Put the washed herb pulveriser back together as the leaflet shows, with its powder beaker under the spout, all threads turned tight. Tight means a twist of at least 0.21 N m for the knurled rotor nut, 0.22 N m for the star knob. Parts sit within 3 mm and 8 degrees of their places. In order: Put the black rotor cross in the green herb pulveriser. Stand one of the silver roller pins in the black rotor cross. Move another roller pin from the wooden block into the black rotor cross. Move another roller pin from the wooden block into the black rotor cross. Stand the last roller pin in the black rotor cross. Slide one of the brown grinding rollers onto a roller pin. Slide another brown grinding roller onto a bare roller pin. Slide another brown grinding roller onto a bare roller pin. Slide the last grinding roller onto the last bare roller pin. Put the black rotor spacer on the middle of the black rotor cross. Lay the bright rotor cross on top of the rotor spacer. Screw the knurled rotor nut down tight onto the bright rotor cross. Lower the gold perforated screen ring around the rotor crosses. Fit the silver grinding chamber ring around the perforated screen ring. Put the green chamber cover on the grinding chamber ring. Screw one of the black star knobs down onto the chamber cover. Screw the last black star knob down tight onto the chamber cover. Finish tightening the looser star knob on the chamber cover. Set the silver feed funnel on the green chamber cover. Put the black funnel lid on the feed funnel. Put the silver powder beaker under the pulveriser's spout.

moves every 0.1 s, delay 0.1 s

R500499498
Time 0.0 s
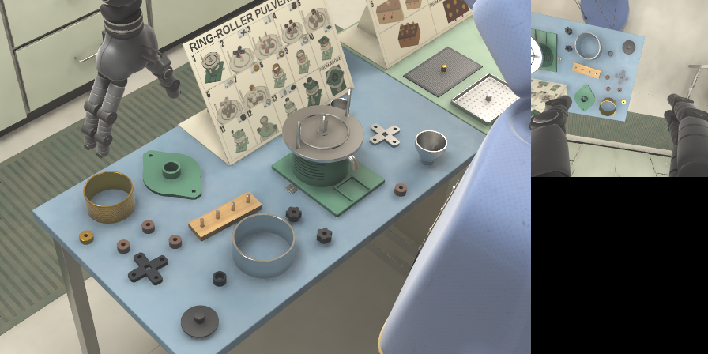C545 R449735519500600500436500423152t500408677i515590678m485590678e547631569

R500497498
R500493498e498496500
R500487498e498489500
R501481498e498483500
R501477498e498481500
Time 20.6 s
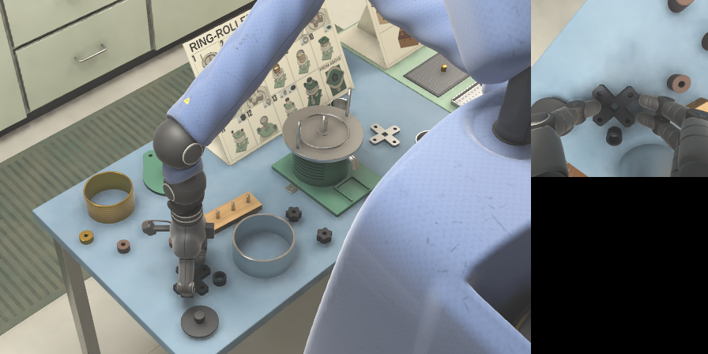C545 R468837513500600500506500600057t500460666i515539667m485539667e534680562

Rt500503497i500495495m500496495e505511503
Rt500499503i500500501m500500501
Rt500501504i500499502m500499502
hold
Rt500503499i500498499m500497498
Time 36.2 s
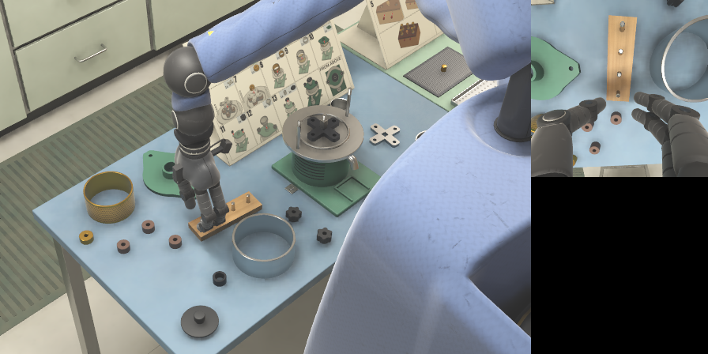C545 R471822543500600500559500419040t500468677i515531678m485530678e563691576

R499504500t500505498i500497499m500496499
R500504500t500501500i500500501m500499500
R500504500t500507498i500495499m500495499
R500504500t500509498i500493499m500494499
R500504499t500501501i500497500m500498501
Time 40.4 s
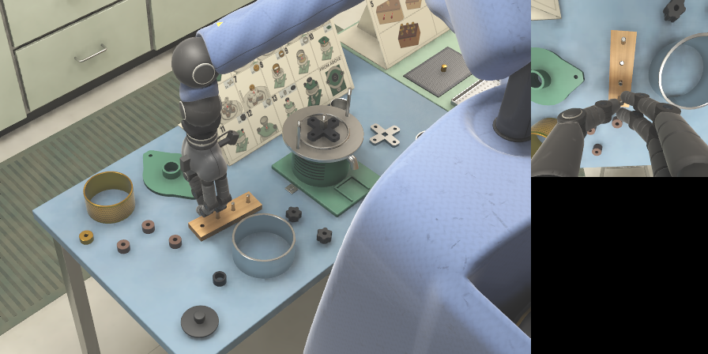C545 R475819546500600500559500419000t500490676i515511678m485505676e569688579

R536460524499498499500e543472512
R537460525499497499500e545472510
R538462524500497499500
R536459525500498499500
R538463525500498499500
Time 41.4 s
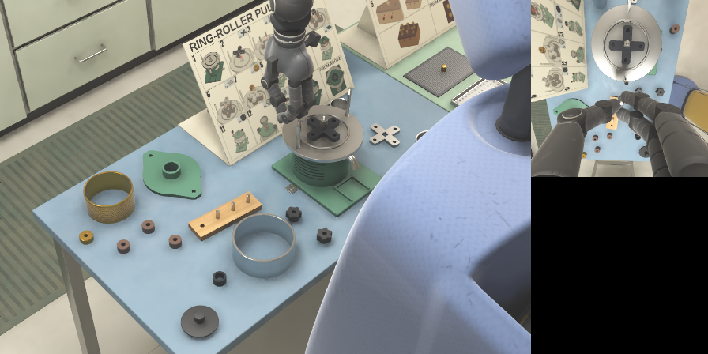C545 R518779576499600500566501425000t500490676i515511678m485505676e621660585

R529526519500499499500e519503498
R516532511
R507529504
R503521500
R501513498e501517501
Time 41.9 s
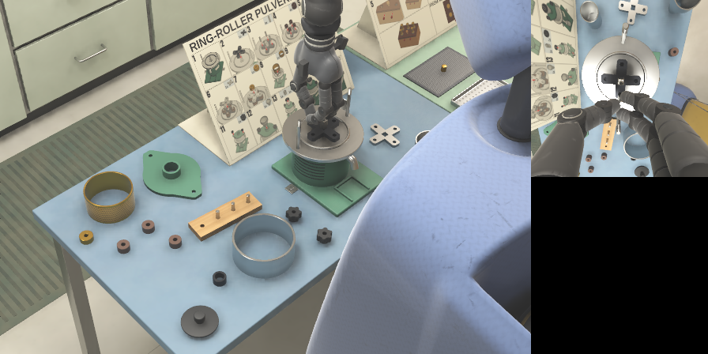C545 R532792585500600499568500426000t500490676i515511678m485505676e630663584

R500506498
hold
R499498499
hold
hold
hold
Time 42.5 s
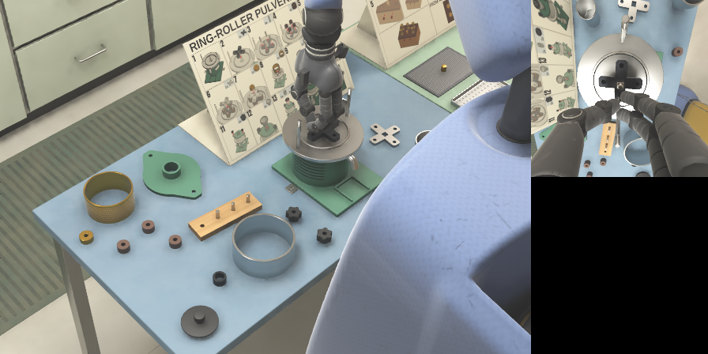C545 R532796585500600500568500426000t500490676i515511678m485505676e631667584

hold
R499499498500500499500
R497500498499500497500
R496500498498500496500
R496500498498500496500
R496501497498500496500t500504499i500492497
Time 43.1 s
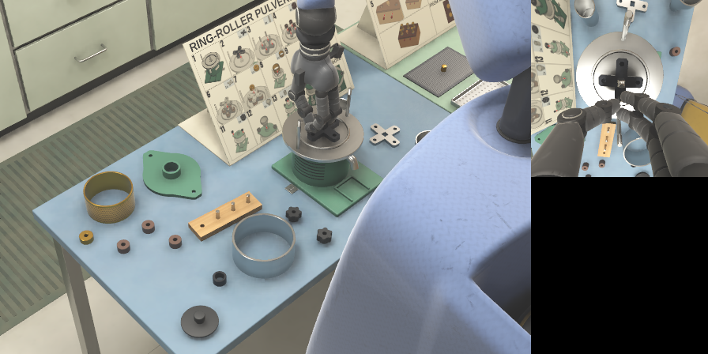C545 R531796585504600498568496426000t500490676i515511678m485505676e626667585

R496501497498500495500
R497501498499500496500
R499501498
R500501498
R500501499
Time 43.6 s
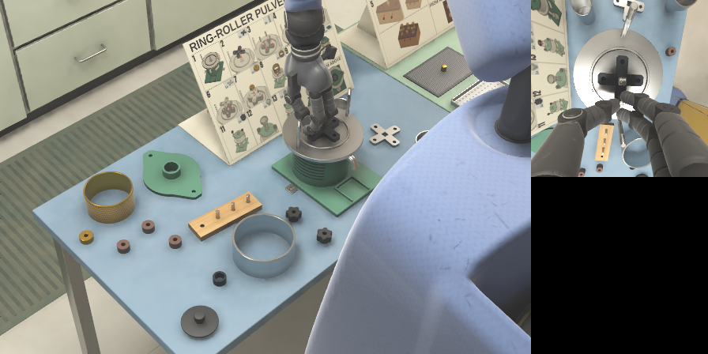C545 R530798585509599495567490426000t500490676i515511678m485505676e619667585

R500501499
R500501498
R500501498
R499501498
R499501498
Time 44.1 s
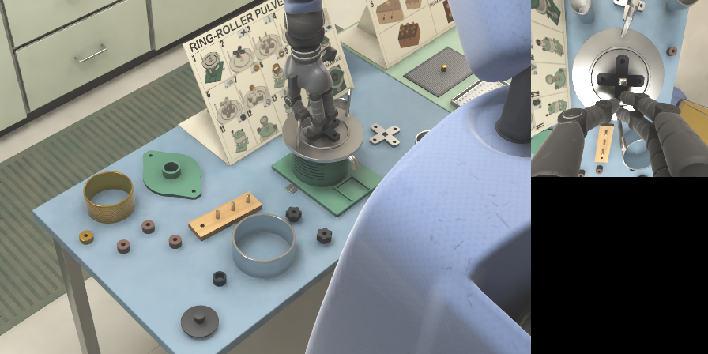C545 R530799585509599495567490426000t500490676i515511678m485505676e619668585

R500501499
R500501499
hold
hold
Rt500504499i500494498
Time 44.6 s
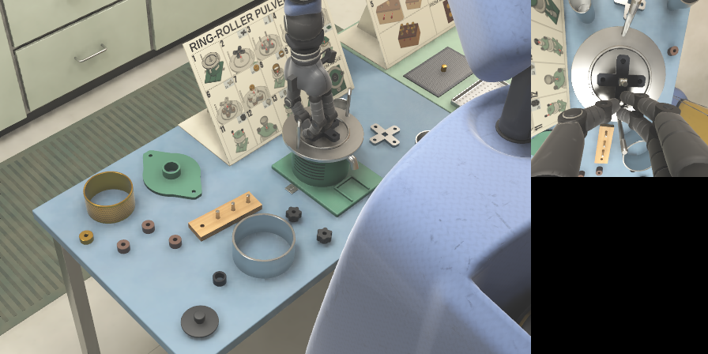C545 R530800585509599495567490426000t500490676i515511678m485505676e619668585

Rt500501500i500498499
Rt500499500i500501500m500501500
Rt500498500i500502500m500503500
Rt500496500i500503500m500504500
Rt500495500i500504500m500505500
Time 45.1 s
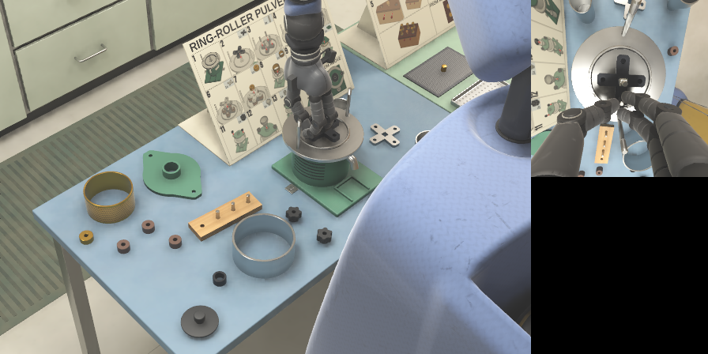C545 R530800585509599495567490426000t500489677i515512679m485506676e619668585

Rt500489500i500510500m500512501
Rt500491500i500508500m500512502
hold
Rm500505501
hold
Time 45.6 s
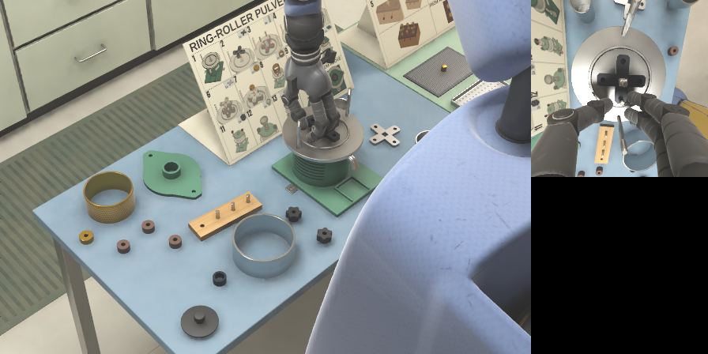C545 R530800585509599495567490426021t500477677i515522679m485520678e619668585

hold
R500497498
R500493498
R500488499
R499480498e500486499
R497472497e496473498
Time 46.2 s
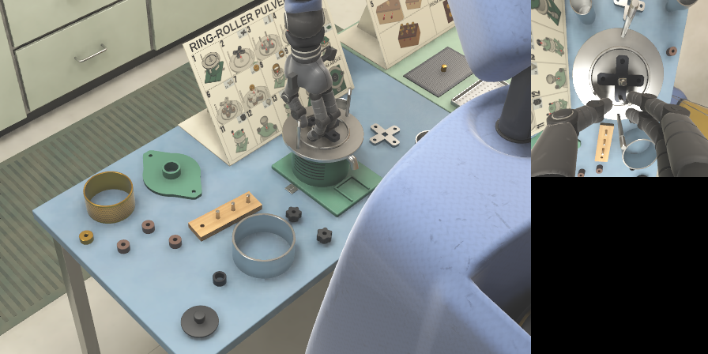C545 R530798585509599495567490426022t500477677i515522679m485521678e619667585

R489464493500501501500e493470497
R481464485500502501500e490477497
R469476477501503501500
R459492471501503502500
R458511470501502502500
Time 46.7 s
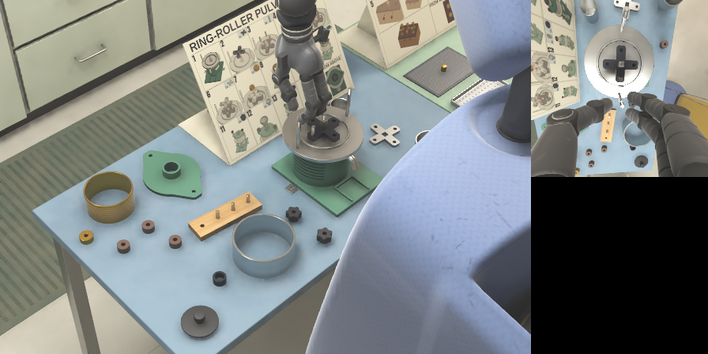C545 R521783579507600496565492425022t500477677i515522679m485521678e614655584

R463528473501503502500
R470539477501503503500e469527501
R476545481501503503500e473530500
R480548484502503503500e478535500
R483547486502502503500
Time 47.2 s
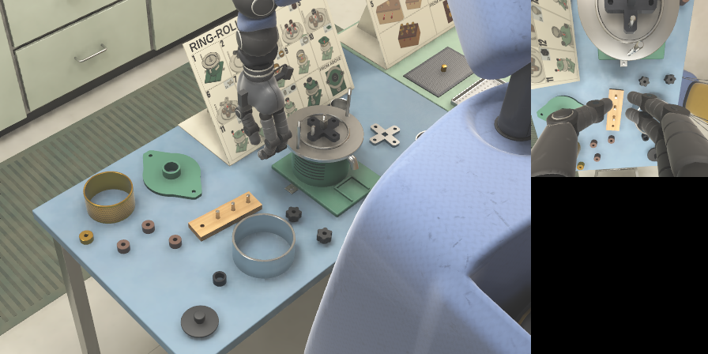C545 R502798566504600498561496421022t500477677i515522679m485521678e595665584

R487540489501502503500
R491534491501502502500e494535499
R495524494501501502500e497528499
R498516497e498517499
R499508499e501508500
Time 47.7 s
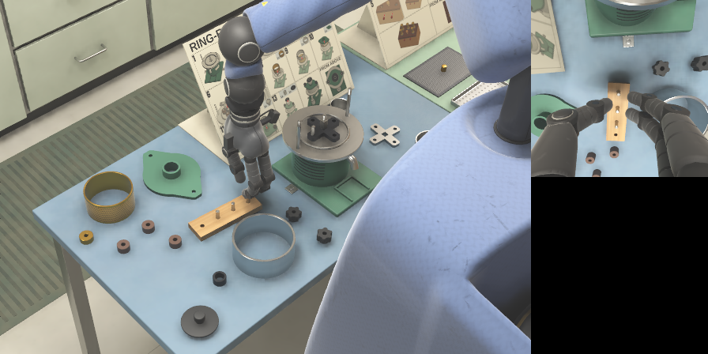C545 R496819561501600499559498419022t500477677i515522679m485521678e587682583

R500505498e501505500
R500500499
hold
hold
hold
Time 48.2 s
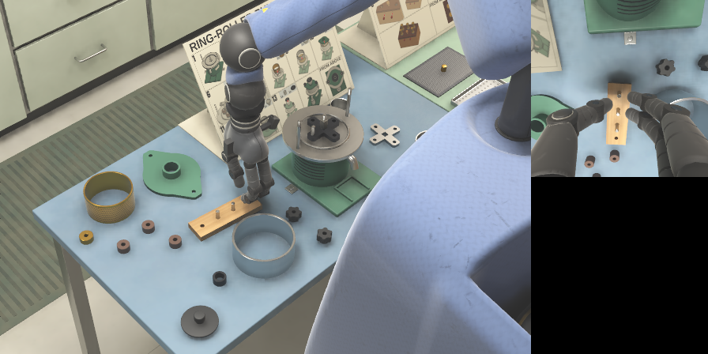C545 R495822561500600499559499419022t500477677i515522679m485521678e587684583

hold
R500500499
R500502499
R500503499
R499503499
R499504499
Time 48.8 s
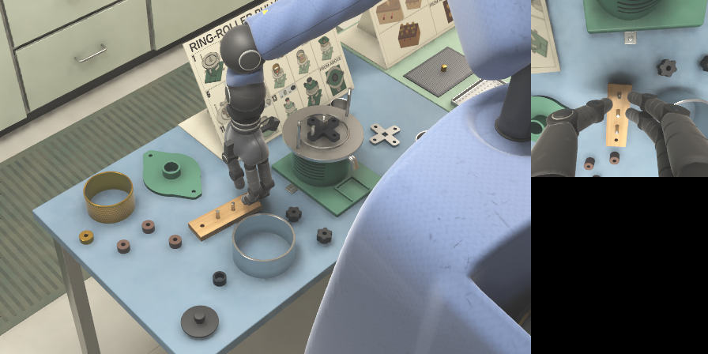C545 R496823561500600499559500419022t500477677i515522679m485521678e587685583

R500504499501500500500
R500504499
R500503499
R500503499
R500503499
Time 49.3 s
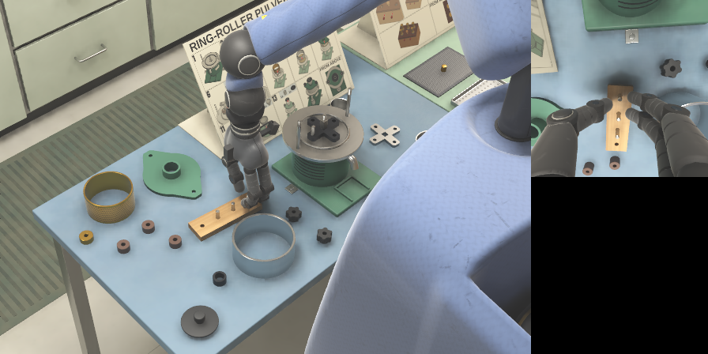C545 R495826561500600500559500419022t500477677i515522679m485521678e586686583

R500504499
R500504499
R500504499
R500503499
R500502499
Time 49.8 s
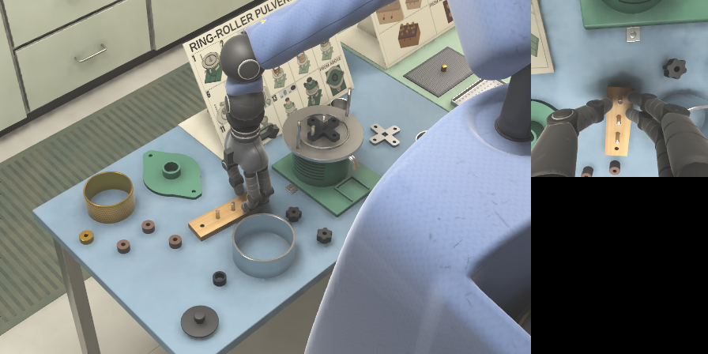C545 R495829561500600500559500419022t500477677i515522679m485521678e586688583

R500501498
hold
hold
R500498499
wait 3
Rt500505500i500494500m500494500
hold
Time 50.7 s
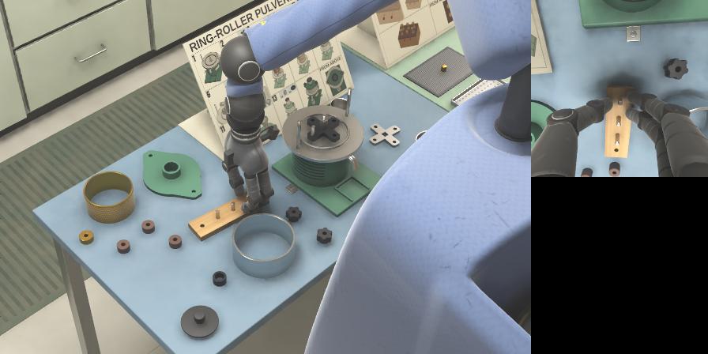C545 R495830561500600500559500419022t500477677i515522679m485521678e586689583

Rt500505500i500494500
Rt500505500i500494500m500494500
Rt500505500i500494500m500494500
Rt500505500i500494500m500494500
Rt500505500i500493500m500494500
